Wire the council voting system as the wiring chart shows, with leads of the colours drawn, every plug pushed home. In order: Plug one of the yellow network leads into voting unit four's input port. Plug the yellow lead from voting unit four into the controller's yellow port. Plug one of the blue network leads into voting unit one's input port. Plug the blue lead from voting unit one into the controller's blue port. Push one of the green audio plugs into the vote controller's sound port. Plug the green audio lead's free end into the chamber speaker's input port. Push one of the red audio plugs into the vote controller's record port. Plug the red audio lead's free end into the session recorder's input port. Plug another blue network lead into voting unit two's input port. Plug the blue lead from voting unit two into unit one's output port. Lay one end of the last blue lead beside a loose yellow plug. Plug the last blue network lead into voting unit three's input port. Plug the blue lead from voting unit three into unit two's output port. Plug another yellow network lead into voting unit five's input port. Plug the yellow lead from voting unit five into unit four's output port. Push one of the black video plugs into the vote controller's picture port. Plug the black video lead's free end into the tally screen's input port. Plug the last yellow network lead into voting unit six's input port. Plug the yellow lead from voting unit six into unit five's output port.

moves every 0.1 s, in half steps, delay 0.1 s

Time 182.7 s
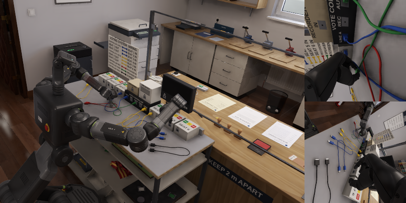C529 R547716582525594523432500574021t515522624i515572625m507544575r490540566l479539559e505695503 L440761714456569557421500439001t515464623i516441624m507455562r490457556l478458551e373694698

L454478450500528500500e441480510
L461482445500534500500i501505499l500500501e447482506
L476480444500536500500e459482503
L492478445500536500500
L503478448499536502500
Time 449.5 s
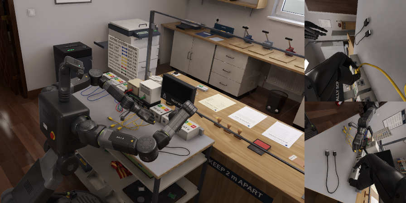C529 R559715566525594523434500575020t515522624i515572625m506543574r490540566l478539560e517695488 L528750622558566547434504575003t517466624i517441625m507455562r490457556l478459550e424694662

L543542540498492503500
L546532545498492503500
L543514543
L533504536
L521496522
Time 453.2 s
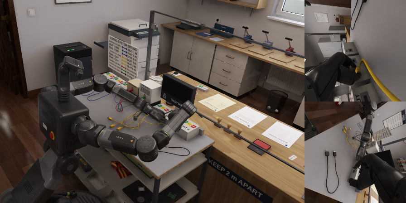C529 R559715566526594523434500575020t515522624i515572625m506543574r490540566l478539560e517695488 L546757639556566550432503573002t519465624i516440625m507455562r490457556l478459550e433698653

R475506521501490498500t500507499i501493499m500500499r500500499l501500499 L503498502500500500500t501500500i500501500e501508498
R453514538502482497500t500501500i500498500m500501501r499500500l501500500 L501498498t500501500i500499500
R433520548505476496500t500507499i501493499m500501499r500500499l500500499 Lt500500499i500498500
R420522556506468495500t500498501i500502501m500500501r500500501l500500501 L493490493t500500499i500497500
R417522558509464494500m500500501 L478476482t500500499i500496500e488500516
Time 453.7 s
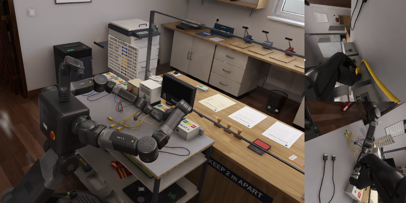C529 R545720578523592531420500560014t515526624i516568625m506543574r490540566l479539559e517697489 L546756638556566550432502573008t520470624i516438625m507455562r490457556l478459550e432699654

R417522558509462494500 L459458475499500502500t498508500i500490500m500501504r500501502l500502502
R419522555509464494500e510506524 L434448480498500503500t496510501i499492501m500501506r500502506l500502505
R422518555508462496500e511504530 L415444498497500505500t496507501i499494501m500500506r500501505l500501504
R426518553510462497500e511508533 L400452522494500505500m499500506r500501503l501501506
R428518552510462497500 L398460543493500507500m499500506r500500502
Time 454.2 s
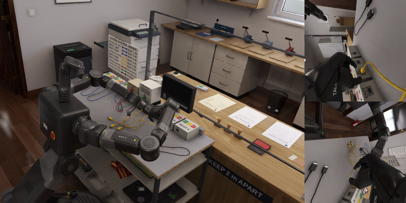C529 R527725591516589543406500534017t515524625i516570626m506544574r490540566l479539560e520699495 L530745637554569548432502574021t516478624i515429625m506456570r490459561l478461556e420692666

R430518553511462498500 L397468554493500510500m500501504r500500502
R431518552510462500500 L400470561492500511500m500500502r500500502
R433518548510462500500 L402470565492500511500m500500501r500500502l500500501
R433516548510462500500e509512556 L405470567492500511500r500500502
R435516549510464500500e507510562 L406472570492500511500
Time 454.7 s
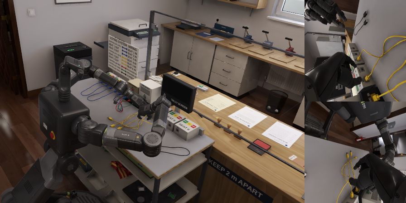C529 R509730604500584554400500501017t515524625i516570626m506544574r490540566l479539560e523703508 L505738652549576543432502574020t515478625i515429626m506457574r490459565l479461559e396682678

R434518551510464500500e506512568 L408472574490500510500r500501501
R434518551509462501500e503518571 L409472575490500510500
R432518550509462501500e501518574 L409472575492500511500
R433518553510462503500e496520578 L409472575492502511500
R431518552510462503500e491520582 L409472575492502511500
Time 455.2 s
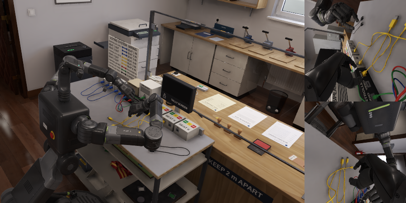C529 R492735618480580557405500468017t515524625i516570626m506544574r490540566l479539560e523707526 L482731670542583537433501574020t515478625i515429626m506457574r490460566l479461559e371683683

R433520553509464504500e486520586 L411472576490500510500
R429524555509464504500e480522589 L411470576490500510500
R428524556508464506500e474522592 L412472575492500511500
R428528556508462506500e465522598 L410472574492500511500
R425532560508462506500e456520603 L410470574492500511500
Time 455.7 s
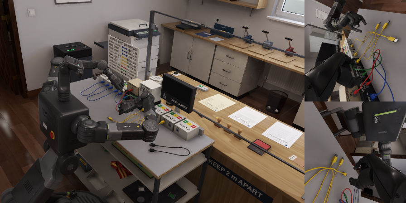C529 R473741632458574553421499439017t515524625i516570626m506544574r490540566l479539560e518713549 L460725689535588531433501574020t515478625i515429626m506457574r490460566l479461559e353687683

R423534560508464506500 L412470572493500510500
R423538560507466505500 L411470569493500510500
R434542551505474503500 L408470570493500510500
R454544533503486502500 L411472566494500508500e476496493
R477538515 L422474557495500507500
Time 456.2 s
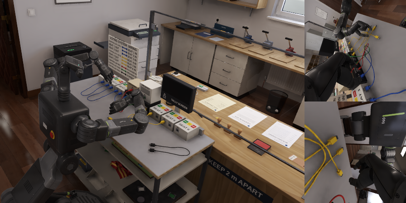C529 R455752646443570543439500421017t515524625i516570626m506544574r490540566l479539560e504719571 L437719708528593525433500574020t515478625i515429626m506457574r490460566l479461559e343689681

R492524504 L439476545497500505500
R498512499 L455482532497500505500
L473490517
L487494508
hold
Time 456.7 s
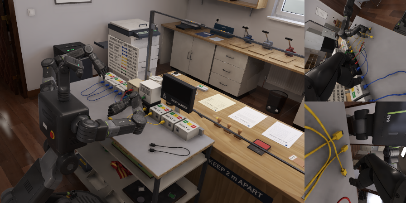C529 R454755647443569544439500421017t515524625i516570626m506544574r490540566l479539560e503721572 L426715715526594523433501574020t515478625i515429626m506457574r490460566l479461559e342688680

hold
hold
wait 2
R502498494 L502498494
hold
L502498494
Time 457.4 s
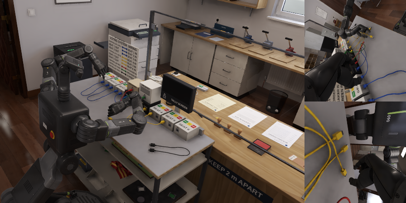C529 R455755647443569544439500421017t515524625i516570626m506544574r490540566l479539560e503721571 L427715715526594523433500574020t515478625i515429626m506457574r490460566l479461559e342688680

hold
hold
R497512500e497498505
R496528502502502501500
R496538502502504501500
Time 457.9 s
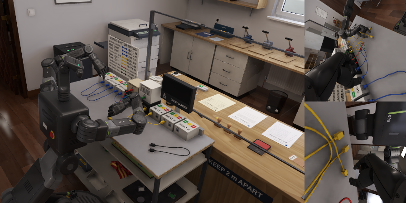C529 R454759647443569545438500421017t515524625i516570626m506544574r490540566l479539560e503721572 L427715715526594523433500574020t515478625i515429626m506457574r490460566l479461559e342688680

R497538500
R498528499500502500500
R500518497
R500508497
hold
